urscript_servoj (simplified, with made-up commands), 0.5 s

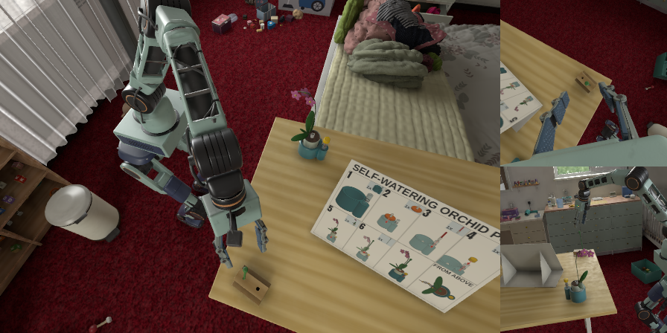R joints -2 32 -53 81 24 59 -6, 528 -366 262, 21 -29 -93, -71 -70 6, 72. Torso joints 285. Base. Camera 606 -459 852, -21 45 -87, 94 35 -5
servoj([-0.0326, 0.5562, -0.9228, 1.4067, 0.4168, 1.0277, -0.1080])
rq_move(123)
set_torso([0.285])
set_base([0.000, 0.000, 0.0000])

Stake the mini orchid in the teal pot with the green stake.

servoj([0.0710, 0.6154, -0.8727, 1.3476, 0.4609, 1.0421, -0.1720])
set_base([0.000, 0.000, -0.0003])
